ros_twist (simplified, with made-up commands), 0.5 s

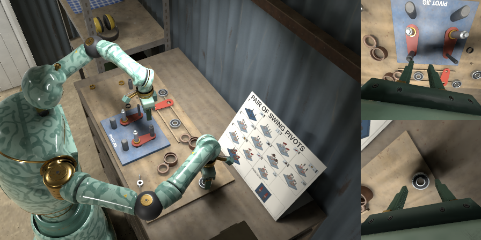R 597 -359 64, 0 0 -100, -30 -95 0, 70. L 497 -18 155, 0 0 -100, 13 99 0, 37. Base. Camera 207 -960 1233, 28 59 -75, 90 -44 -1

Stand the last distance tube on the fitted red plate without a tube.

right_twist: {linear: {x: 0.000, y: 0.000, z: 0.000}, angular: {x: 0.00, y: 0.00, z: 0.00}}
right_gripper: {position: 0.070}
left_twist: {linear: {x: 0.023, y: 0.258, z: -0.011}, angular: {x: 0.00, y: 0.00, z: 0.00}}
left_gripper: {position: 0.039}
cmd_vel: {linear: {x: 0.000, y: 0.000}, angular: {z: 0.000}}
